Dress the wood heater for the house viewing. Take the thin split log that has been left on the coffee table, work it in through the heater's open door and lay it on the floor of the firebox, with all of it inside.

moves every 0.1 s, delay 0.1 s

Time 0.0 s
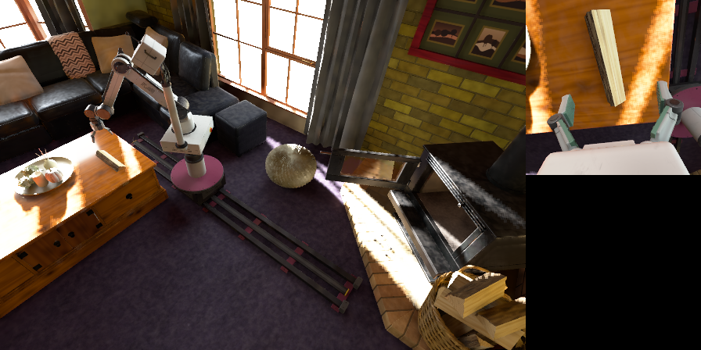C546 R189845683495600500563504577126e276698691

hold
B498501500
B493504500
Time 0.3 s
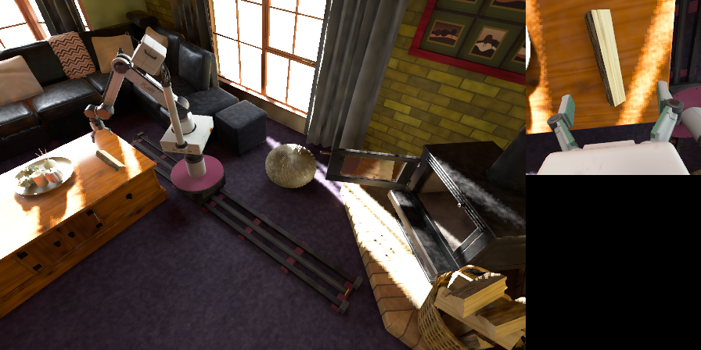C546 R189845683495600500563504577126e276698691

B485509500
B477515500
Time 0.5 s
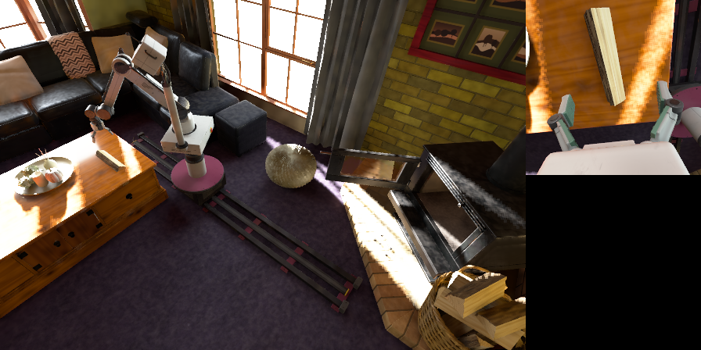C546 R190845682495600499563504577126e277698690

B469519500
B462523500
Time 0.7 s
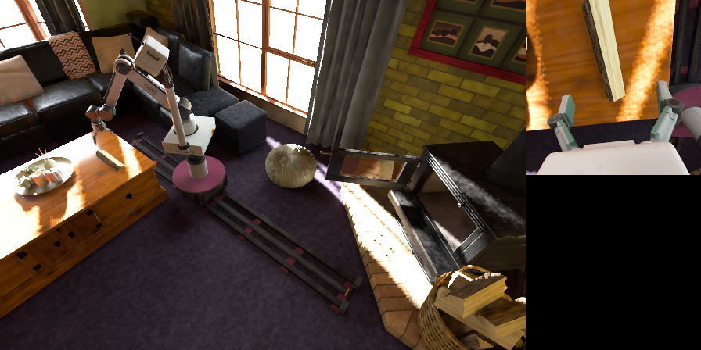C546 R195845678495600499563504577126e280698687

B456527500
B451530500
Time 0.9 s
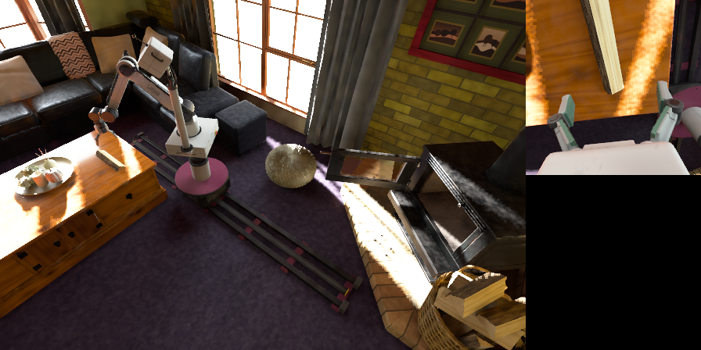C546 R202845672495600499563504577126e287698682

B447532500
B443535500
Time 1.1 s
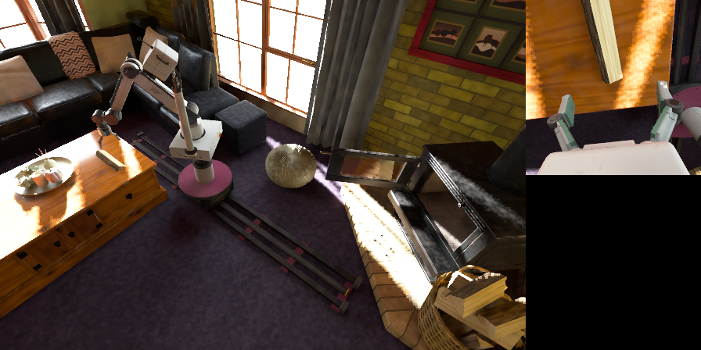C546 R212845665495600499563504577126e296698674

B440537500
B438538500
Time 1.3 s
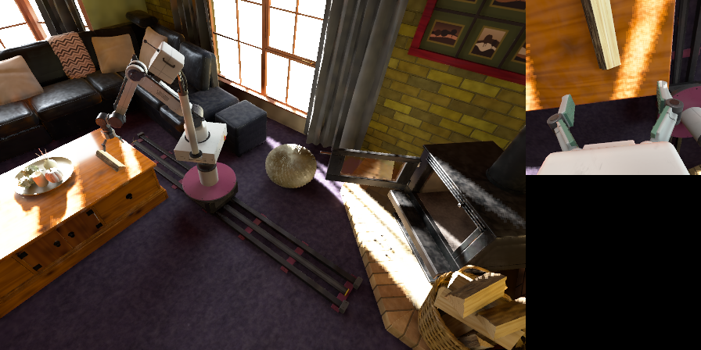C546 R223845656495600500563504577126e307698666

B437538500
B437538500
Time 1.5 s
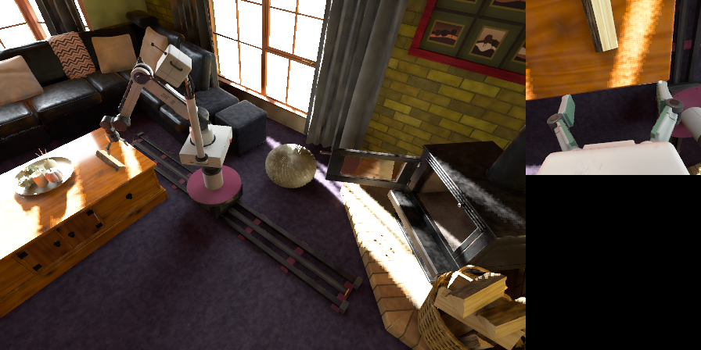C546 R235845646495600500563504577126e319698656

B438538500
B440537500
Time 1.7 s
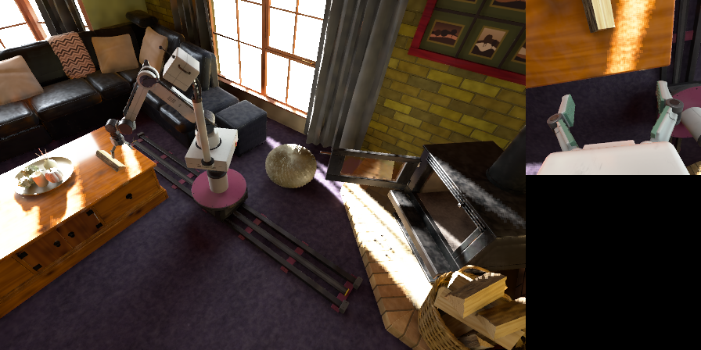C546 R249845635495600500563504577126e337698642

B443535501
B448532501
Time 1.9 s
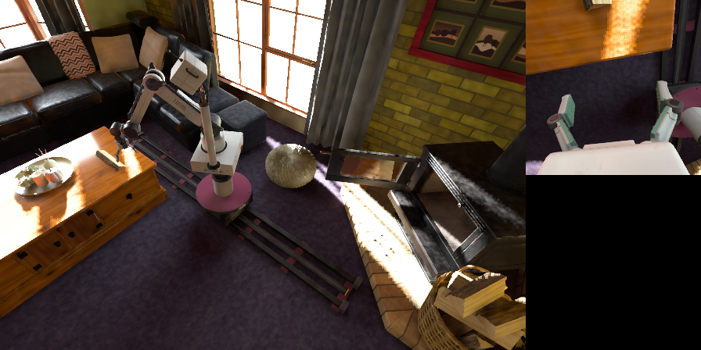C546 R258845628494600500563504577126e342698638

B453529500
B458526500
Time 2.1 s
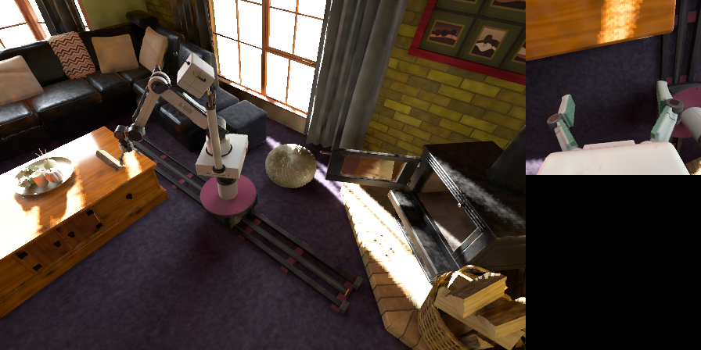C546 R268845620494600500563504577126e353698629

B464522500
B471518500
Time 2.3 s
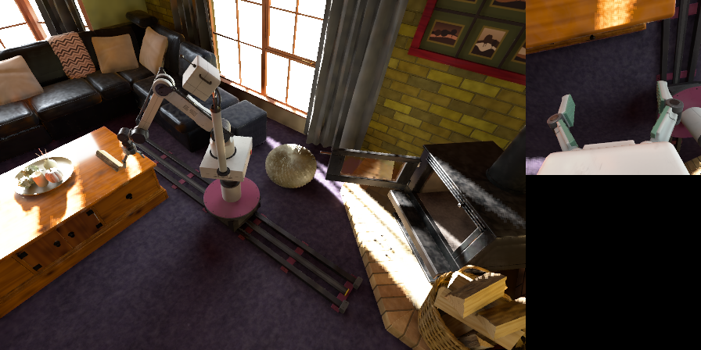C546 R275845613494600500563504577126e361698623

B478513500
B486508500
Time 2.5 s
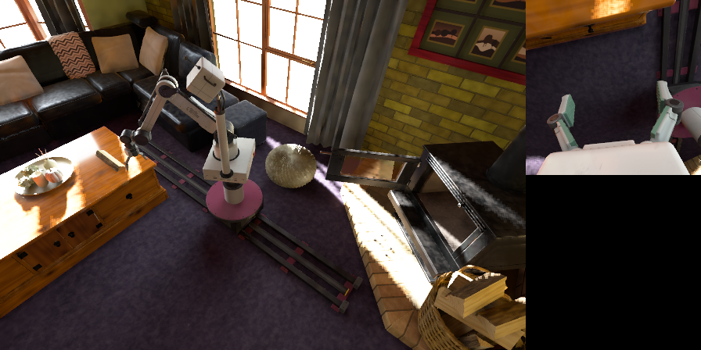C546 R281845609494600500563504577126e367698618

B494504500
hold
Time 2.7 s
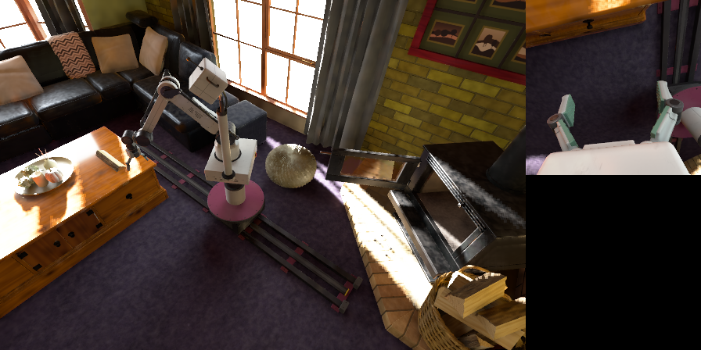C546 R283845608494600500563504577126e370698616

hold
hold
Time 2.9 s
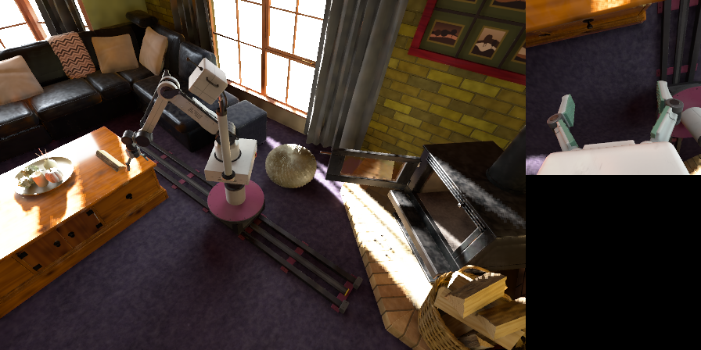C546 R283845608494600500563504577126e370698615

hold
hold
R493501505502500502480
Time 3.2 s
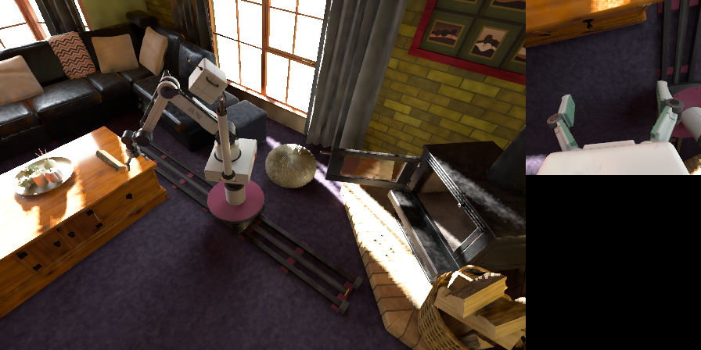C546 R283845608495600500563504577126e370698615

R484501511504500504500
R471503520507500508500
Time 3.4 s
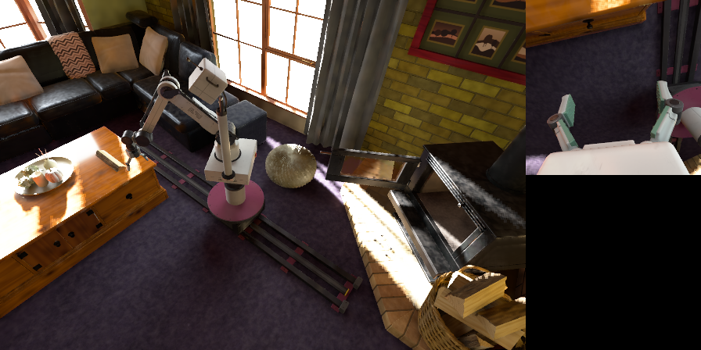C546 R282845608494600500563504577124e370698615

R460504527510500511500
R450505534512499515500
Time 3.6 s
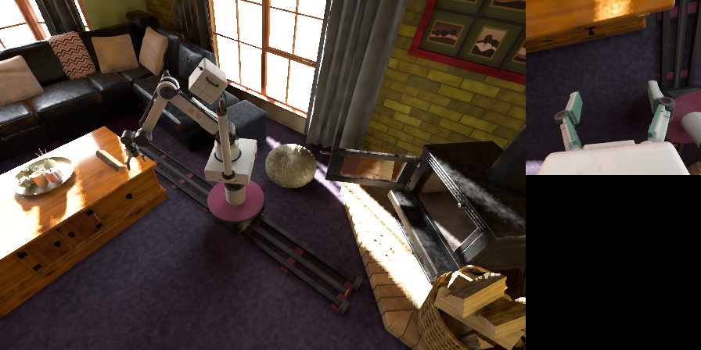C546 R278845611491600503563503577106e369699616

R444505538514499516500
R441505541515499517500
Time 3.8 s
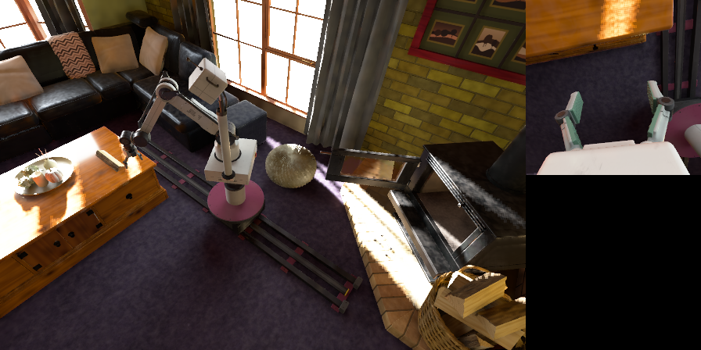C546 R270846616483598510563503578106e366702616

R439505541515500518500
R439504541515500518500
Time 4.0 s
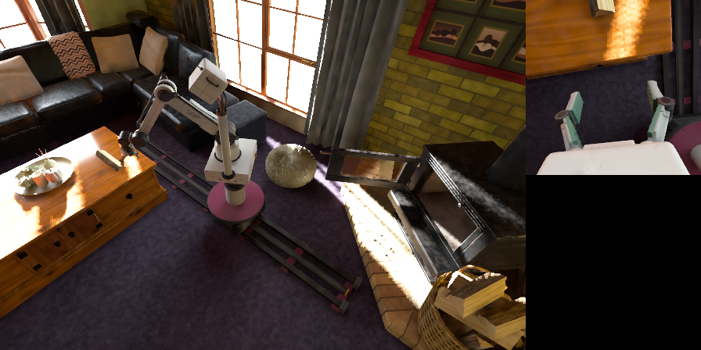C546 R261847623474595518562502578106e363705617

R439504541515499518500
R439504541515499518500
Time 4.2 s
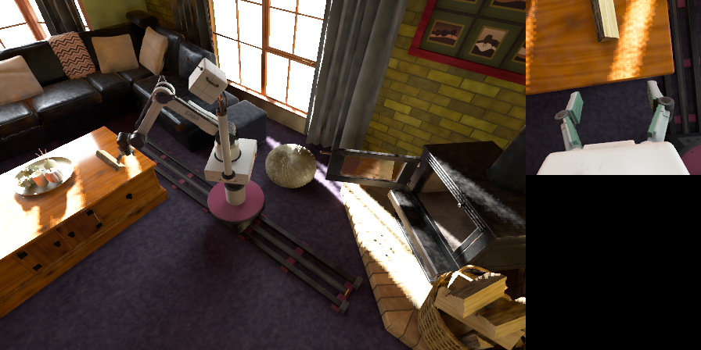C546 R250848630465590525562502579106e359709618

R441504541515499518500
R446504537514500517500
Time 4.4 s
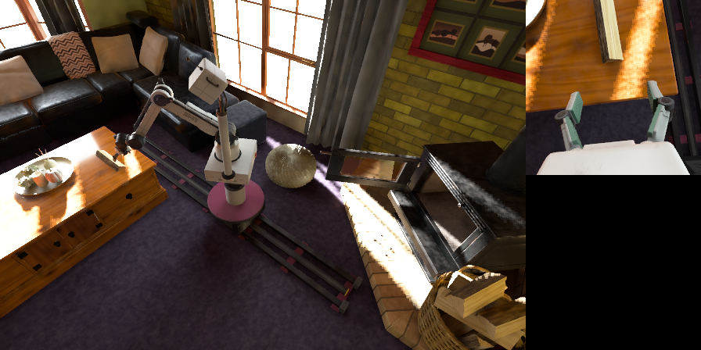C546 R240849637456584532561501579106e355714619

R453503532513500515500
R464502524510500511500
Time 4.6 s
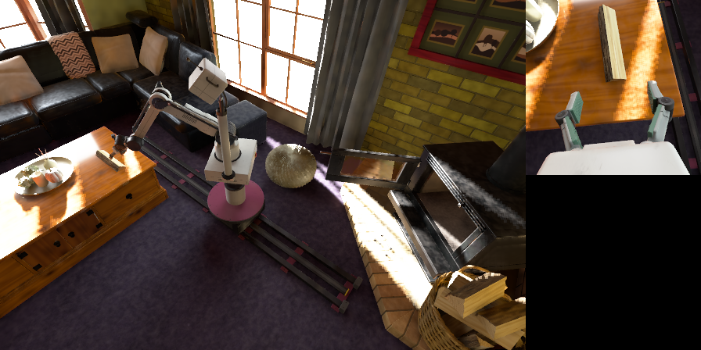C546 R230849643448576539561501579106e351720621

R476501517507499508500
R487501509
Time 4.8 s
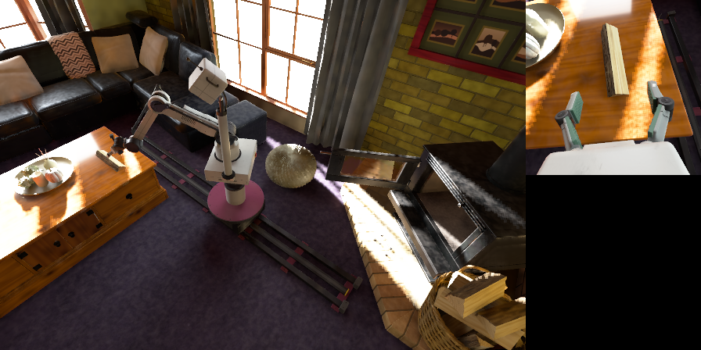C546 R223850648443570544561500579106e348725621

hold
hold
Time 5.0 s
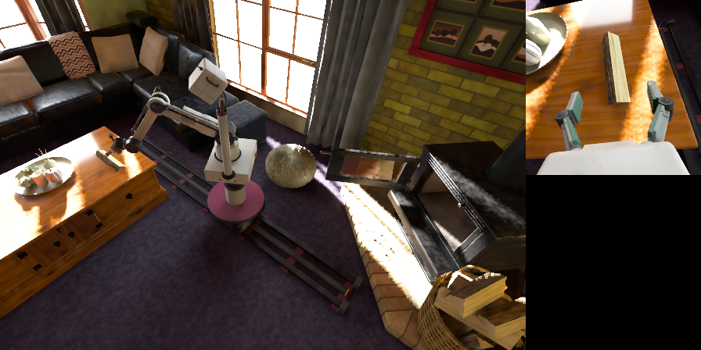C546 R220850650440566545560500580106e346728622

hold
hold
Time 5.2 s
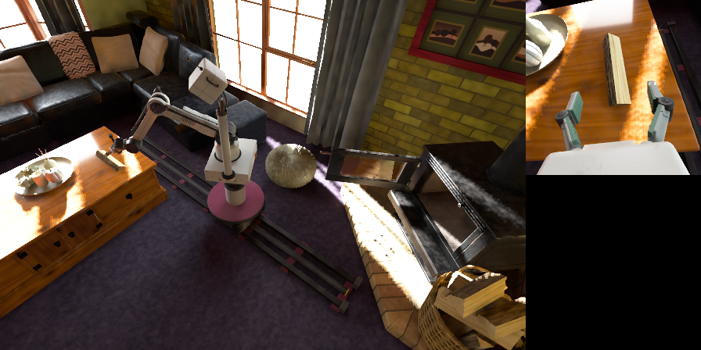C546 R220850650440566545560500580106e346728622

R500503500e500504500
R500510500e500510500
R500518500e500518500
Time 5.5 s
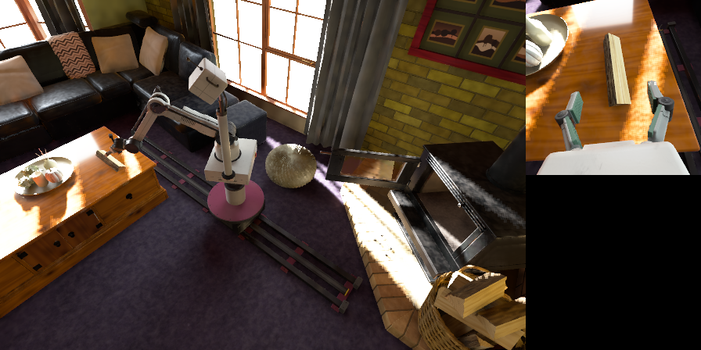C546 R220850650440566545560500580106e346728622

R500526500e499525500
R500532500e498531500
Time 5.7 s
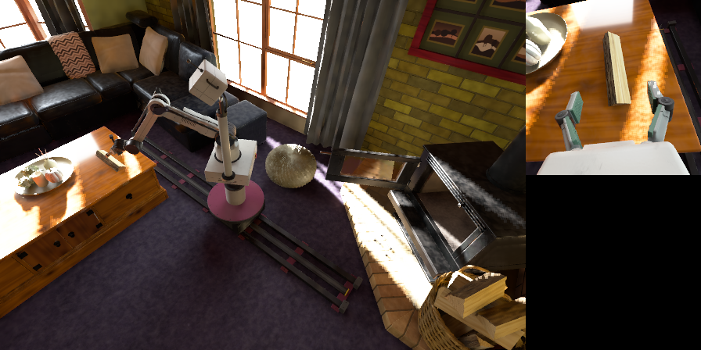C546 R220853650440566545560500580106e346731622

R500535500e498533500
R500531500e498531500
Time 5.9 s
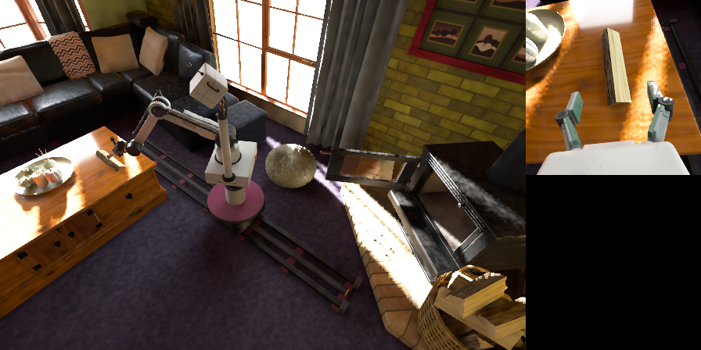C546 R220858650440566545560500580106e346736622

R500530500e499529500
R500526500e500526500
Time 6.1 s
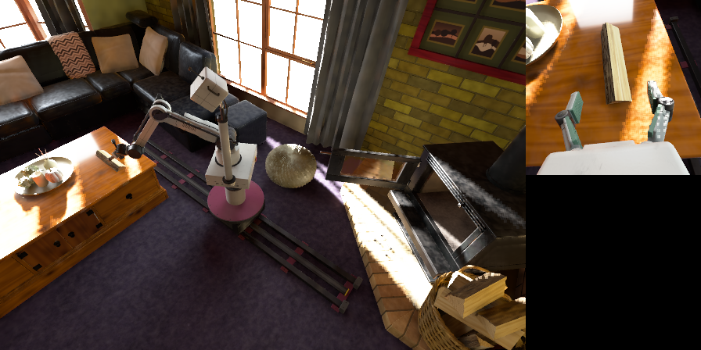C546 R220864650440566545560500580106e345741622

R500525500e500526500
R500525500e500526500
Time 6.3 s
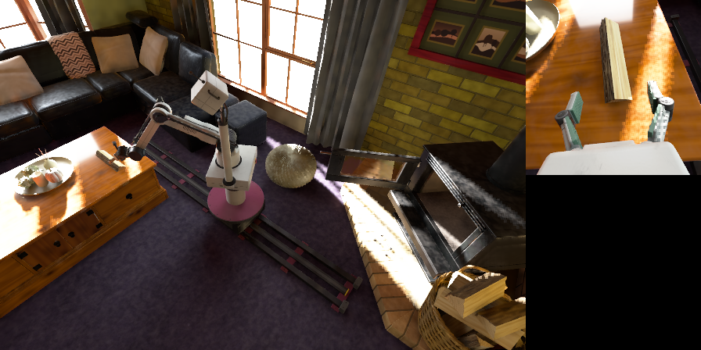C546 R220869650440566545560500580106e345746622

R500527500e500528500
R500529500e500529500
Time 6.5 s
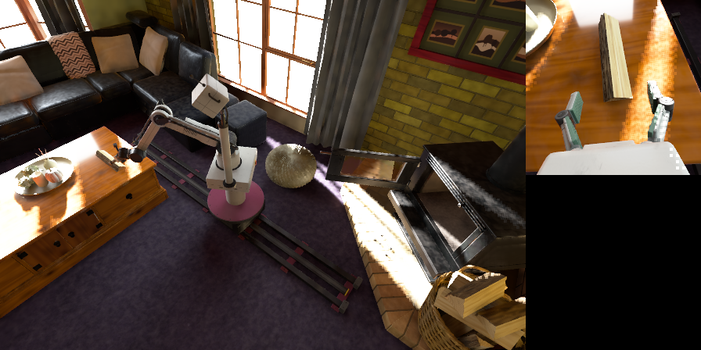C546 R220873650440566545560500580106e346750622

R500527500e500528500
R500523500e502525500
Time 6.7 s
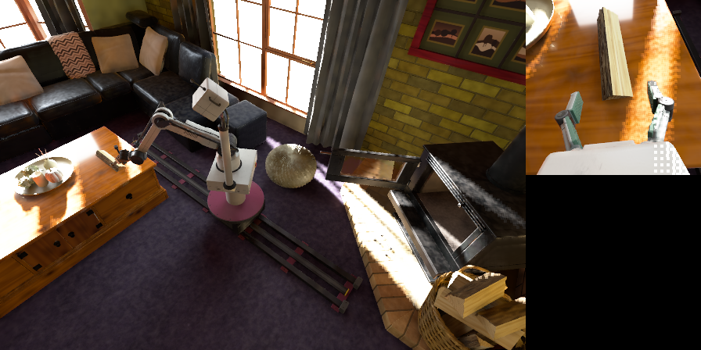C546 R220878650440566545560500580106e346755622

R500516500e502518500
hold
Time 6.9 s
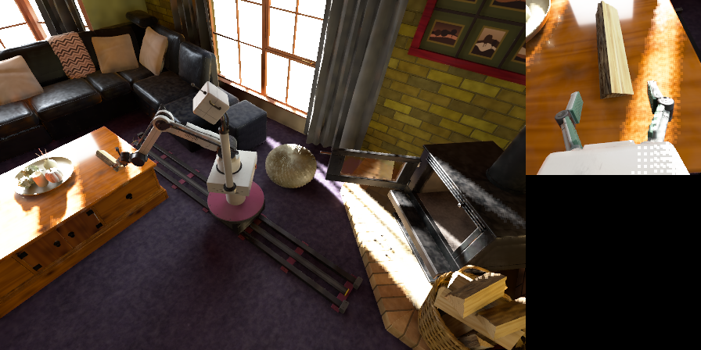C546 R220882650440566545560500580106e346760622

hold
hold
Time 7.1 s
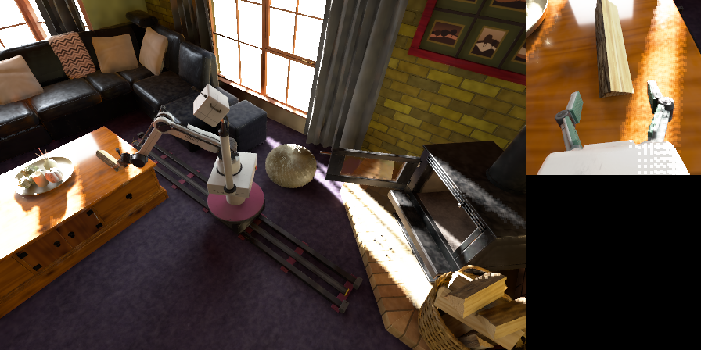C546 R220884650440566545560500580106e346762622

hold
hold
R493502505
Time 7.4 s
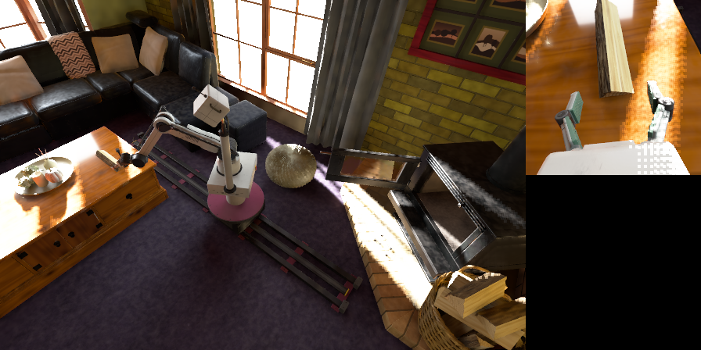C546 R220884650440566545560500580106e346762622

R484504511
R474506519501500501500
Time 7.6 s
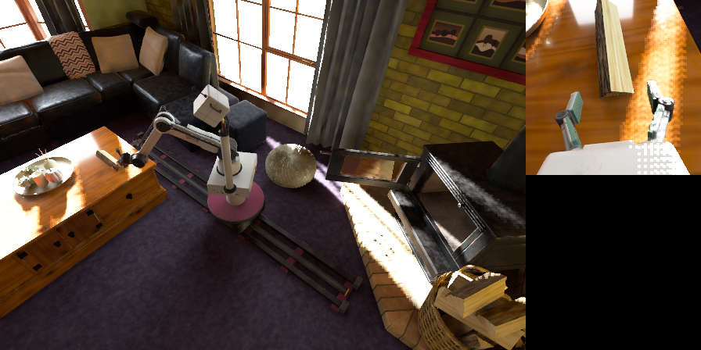C546 R220884651440566545560500580106e346762622

R467507523
R464508526501500502500
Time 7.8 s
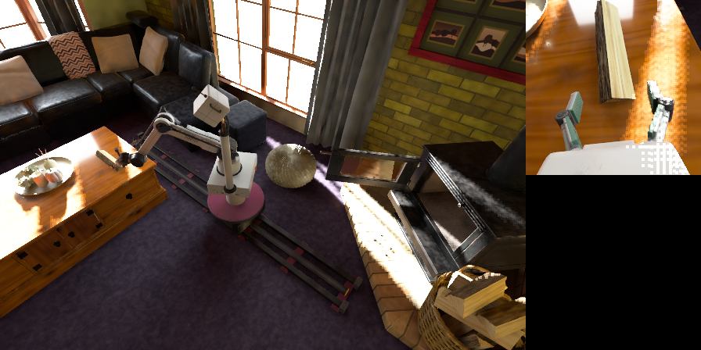C546 R216885653440566546560500580106e345765624

R463508527
R463508527501500502500
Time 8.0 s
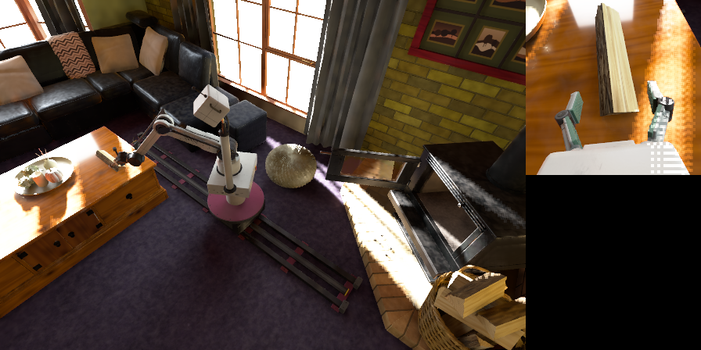C546 R210886658440565546560500580106e342770626

R463507527
R466509525501500502500
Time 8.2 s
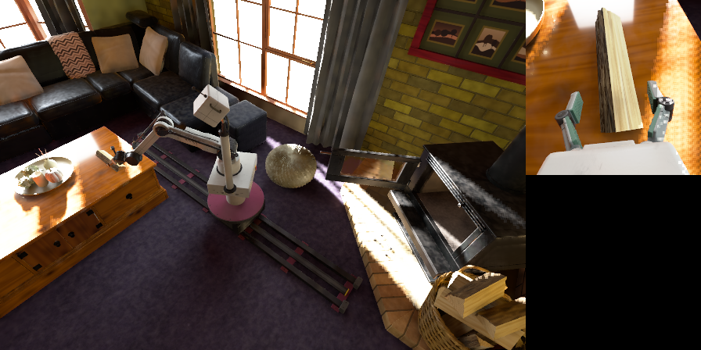C546 R203888662439565546560500580106e340776628

R470510522
R475513518
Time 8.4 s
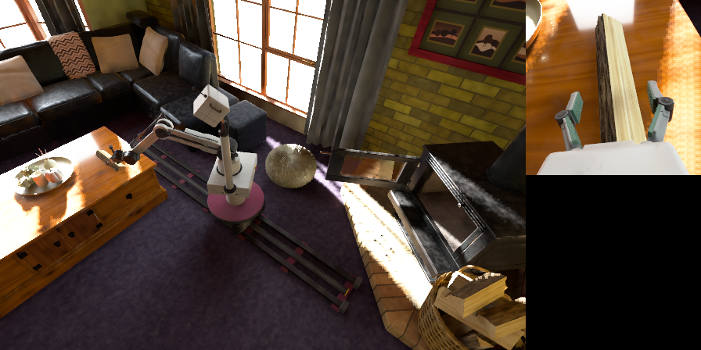C546 R197889667439564547561500580106e338782630

R480515515
R484515511
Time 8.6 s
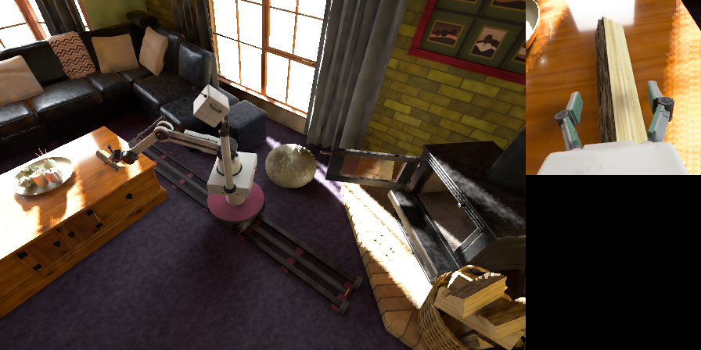C546 R192891670439563547561500580106e336788632

R488514509
R493509505
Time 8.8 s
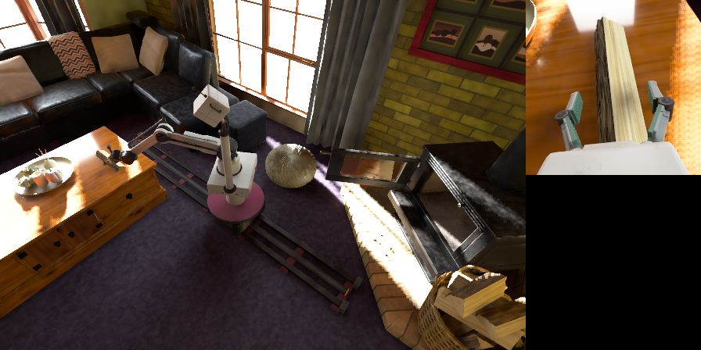C546 R189894672438563547561500580106e335793633

R497505503
hold
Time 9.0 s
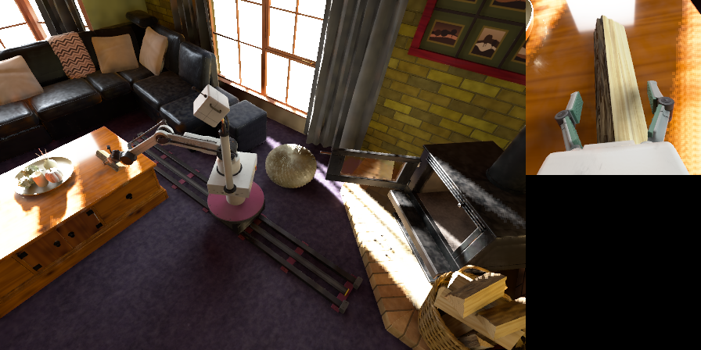C546 R188896674438563547561500580106e335796633

hold
hold
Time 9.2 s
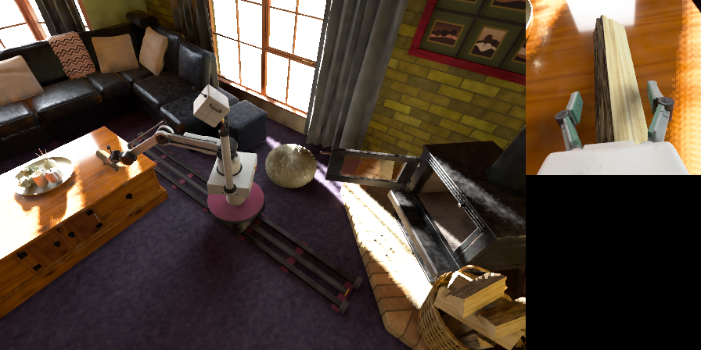C546 R188896674438563547560500580106e335797633

R500501500500500500460
R500500500500500500460
